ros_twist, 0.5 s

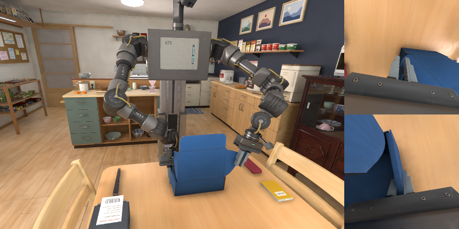R 463 -76 734, 49 2 -87, 4 -100 0, 9. L 531 208 854, 5 -34 -94, 3 -94 34, 12. Base. Camera 1139 -186 1290, -94 14 -31, 14 99 2

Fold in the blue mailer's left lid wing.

right_twist: {linear: {x: 0.000, y: 0.000, z: 0.000}, angular: {x: 0.00, y: 0.00, z: 0.00}}
right_gripper: {position: 0.000}
left_twist: {linear: {x: -0.085, y: -0.076, z: -0.002}, angular: {x: 0.11, y: -0.48, z: 0.08}}
left_gripper: {position: 0.012}
cmd_vel: {linear: {x: 0.000, y: 0.000}, angular: {z: 0.000}}
